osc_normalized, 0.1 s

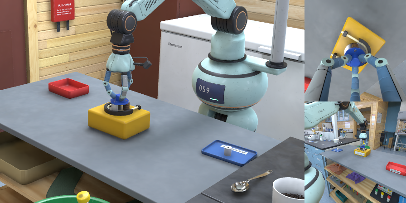R 642 4 122, 1 0 -100, 100 7 1, 20, tips 0 -18 146, 15 9 146, -15 9 146. Base. Camera 1761 1098 680, -72 -61 -35, -66 75 5

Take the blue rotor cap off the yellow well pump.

[-0.001, -0.002, 0.013, 0.000, 0.000, 0.000, 0.93, 0.000, 0.000, 0.000, -0.006, 0.000, -0.003, 0.006, -0.001, -0.003, 0.000, 0.000, 0.000]
